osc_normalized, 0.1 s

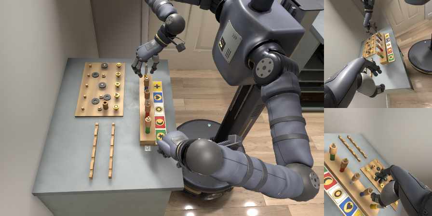R 430 -26 156, 4 1 -100, 98 17 4, 35, tips 15 22 124, 24 71 126, 6 73 125, -10 41 61, -22 39 56. L 414 390 204, 0 0 -100, -21 98 0, 31, tips 15 -24 124, 24 -70 125, 6 -70 125, -10 -40 66, -21 -39 60. Base. Camera 571 695 829, -19 -61 -77, -98 21 8

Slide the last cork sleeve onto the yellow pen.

[0.082, 0.015, 0.004, -0.003, 0.013, -0.109, 0.26, 0.000, 0.000, 0.000, 0.000, 0.000, 0.000, 0.000, 0.000, 0.000, 0.000, 0.000, 0.000, -0.001, -0.001, 0.007, 0.000, 0.000, 0.000, 0.000, 0.000, 0.000, 0.37, 0.000, 0.000, 0.000, 0.000, 0.000, 0.000, 0.000, 0.000, 0.000, 0.000, 0.000, 0.000, 0.000, 0.000, 0.000, 0.000, 0.000, 0.000]
